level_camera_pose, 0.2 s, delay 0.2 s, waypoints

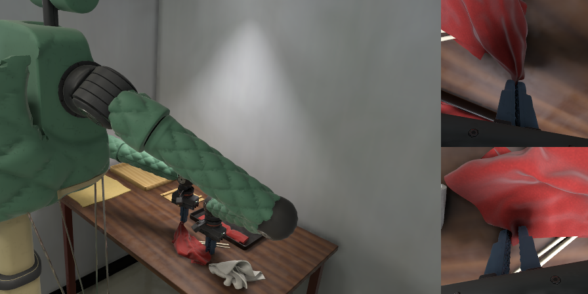R 44 943 1301, 0 100 0, -78 0 63, 13. L -80 896 1444, 0 100 0, -89 0 45, 2. Base. Camera 957, 3 35 94, 100 -9 0
R511736575500600500422500563013 L480724611500600500411500545002 B500500500

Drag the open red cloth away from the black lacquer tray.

R511736575500600500422500562007 L480724611499600500411499545003
